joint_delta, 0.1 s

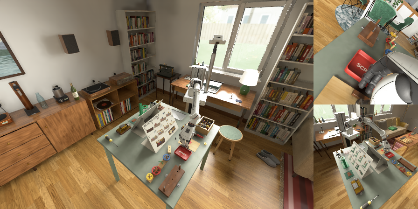R joints -10 61 55 -37 41 34, 890 111 35, -4 1 -100, 96 -29 -4, 23, tips 21 43 177, 34 90 178, 9 86 176, -14 57 94, -30 56 85. Torso joints 582. Base. Camera 1767 191 1064, -76 -34 -56, -40 92 -1

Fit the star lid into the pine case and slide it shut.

R500511493503501498498t500504500i500498500m500502502r500500500l500500500 B500500500
